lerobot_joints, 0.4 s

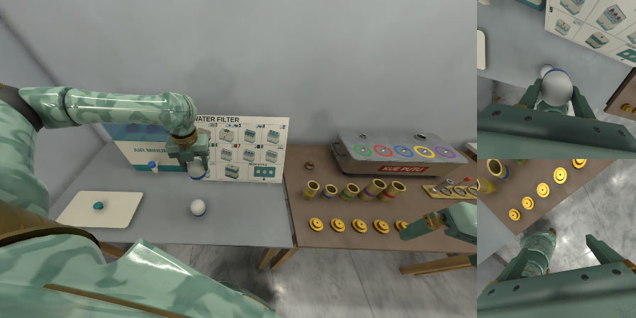R joints 94 72 -88 124 -126 110 -163, 385 -318 270, 0 0 -100, 0 -100 0, 110. L joints 98 69 -101 125 114 -97 115, 383 296 229, 1 -2 -100, 47 -88 2, 56. Torso joints 344. Base. Head 24 48. Camera 136 32 638, 61 27 -74, 41 -91 0
{"right_j1.pos": 93.7, "right_j2.pos": 71.8, "right_j3.pos": -87.6, "right_j4.pos": 124.4, "right_j5.pos": -126.3, "right_j6.pos": 109.8, "right_j7.pos": -162.8, "right_grip.pos": 100, "left_j1.pos": 98.1, "left_j2.pos": 68.7, "left_j3.pos": -101.1, "left_j4.pos": 125.4, "left_j5.pos": 114.3, "left_j6.pos": -96.9, "left_j7.pos": 114.6, "left_grip.pos": 51, "t1.pos": 343.6, "forward.pos": 0.0, "left.pos": 0.0, "turn_left.pos": 0.0, "pan.pos": 23.9, "tilt.pos": 47.9}

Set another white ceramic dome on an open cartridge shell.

{"right_j1.pos": 93.8, "right_j2.pos": 71.8, "right_j3.pos": -87.7, "right_j4.pos": 124.4, "right_j5.pos": -126.4, "right_j6.pos": 109.8, "right_j7.pos": -162.8, "right_grip.pos": 100, "left_j1.pos": 110.1, "left_j2.pos": 75.0, "left_j3.pos": -99.5, "left_j4.pos": 113.8, "left_j5.pos": 130.6, "left_j6.pos": -111.2, "left_j7.pos": 132.0, "left_grip.pos": 42, "t1.pos": 343.6, "forward.pos": 0.0, "left.pos": -0.1, "turn_left.pos": 0.0, "pan.pos": 23.9, "tilt.pos": 48.0}
